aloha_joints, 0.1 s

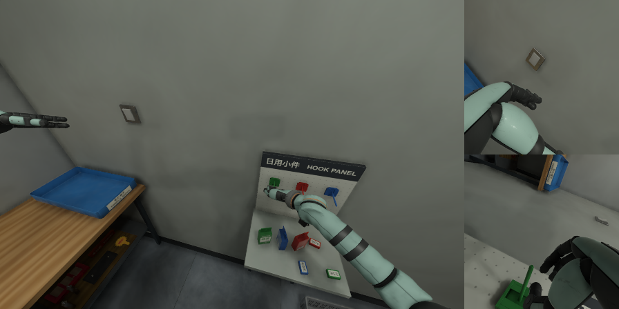R joints 38 27 -42 89 47 -32 -57, 579 -29 251, 89 7 -45, -7 100 3, 9, tips 15 24 91, 14 55 92, 5 36 62. L joints -49 69 89 122 128 -73 115, 279 466 625, 67 -70 -26, -63 -72 30, 81, tips 13 10 103, 18 -89 104, 3 -89 105. Torso joints 400. Base. Camera 82 25 751, 80 21 -57, 26 -97 0
[-0.857, 1.208, 1.545, 2.130, 2.231, -1.267, 1.999, 1.00, 0.013, 0.010, 0.103, 0.018, -0.089, 0.104, 0.003, -0.089, 0.105, 0.664, 0.475, -0.733, 1.552, 0.822, -0.559, -0.998, 0.11, 0.015, 0.024, 0.091, 0.014, 0.055, 0.092, 0.005, 0.036, 0.062, 0.400, 0.000, 0.000, 0.000]

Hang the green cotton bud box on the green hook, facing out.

[-0.857, 1.207, 1.545, 2.131, 2.230, -1.267, 1.999, 1.00, 0.013, 0.010, 0.103, 0.018, -0.089, 0.104, 0.003, -0.089, 0.105, 0.592, 0.481, -0.694, 1.693, 0.762, -0.655, -0.920, 0.11, 0.015, 0.024, 0.091, 0.014, 0.055, 0.092, 0.005, 0.036, 0.062, 0.400, 0.000, 0.000, 0.000]
